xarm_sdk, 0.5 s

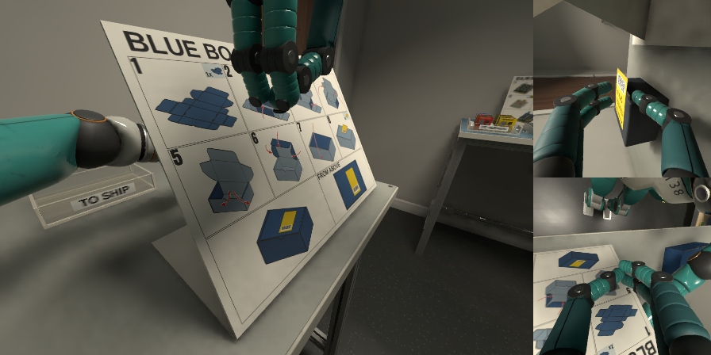R 298 -159 1065, -9 41 -91, -19 89 42, 0, tips 0 -5 144, 12 3 146, -12 5 146. L 578 -258 940, 19 -95 -26, -6 25 -97, 27, tips 0 23 146, 12 -21 147, -12 -21 147. Base. Head -38 24. Camera 181 -57 1066, 72 -56 -41, -61 -79 0
right.set_servo_cartesian([297.8, -158.7, 1064.8, 155.2, -0.1, -168.0])
right.set_gripper_position(0)
right.move_thumb(0.0, -4.9, 144.4)
right.move_index(11.5, 3.3, 146.5)
right.move_middle(-11.5, 4.7, 145.8)
left.set_servo_cartesian([577.8, -258.3, 940.1, -105.0, -0.4, -168.3])
left.set_gripper_position(179)
left.move_thumb(0.0, 22.6, 145.6)
left.move_index(11.5, -21.2, 146.8)
left.move_middle(-11.5, -20.9, 146.8)
base.move(0.0, 0.0, 0.0)
head.move(-37.9, 24.1)

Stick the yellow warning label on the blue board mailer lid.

right.set_servo_cartesian([297.8, -158.6, 1064.9, 155.1, -0.1, -168.0])
right.move_thumb(0.0, -3.3, 143.6)
right.move_index(11.5, 1.0, 146.0)
right.move_middle(-11.5, 4.3, 145.0)
left.set_servo_cartesian([581.7, -294.4, 928.1, -103.9, -0.3, -159.9])
left.set_gripper_position(176)
left.move_thumb(0.0, 22.5, 145.7)
left.move_index(11.5, -20.9, 146.9)
left.move_middle(-11.5, -21.6, 147.1)
base.move(-0.2, 0.2, 0.0)
